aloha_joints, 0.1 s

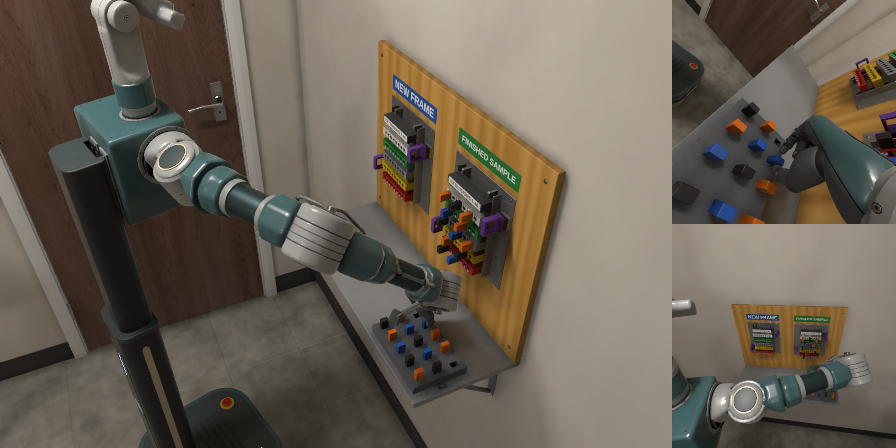R joints -65 101 21 77 163 -47 -132, 427 -480 955, 25 -6 -97, 23 97 0, 10, tips 15 29 124, 15 64 126, 7 44 74, -10 40 66, -21 39 60. Torso joints 845. Base. Camera -281 -1131 1974, 46 64 -62, 80 -60 -3
[-1.134, 1.761, 0.360, 1.341, 2.836, -0.824, -2.299, 0.10, 0.015, 0.029, 0.124, 0.015, 0.064, 0.126, 0.007, 0.044, 0.074, -0.010, 0.040, 0.066, -0.021, 0.039, 0.060, 0.845, 0.000, 0.000, 0.000]

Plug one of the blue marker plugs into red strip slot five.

[-1.095, 1.757, 0.335, 1.349, 2.822, -0.828, -2.283, 0.10, 0.016, 0.030, 0.124, 0.015, 0.064, 0.126, 0.007, 0.044, 0.074, -0.010, 0.040, 0.066, -0.021, 0.039, 0.060, 0.836, 0.000, 0.000, 0.000]
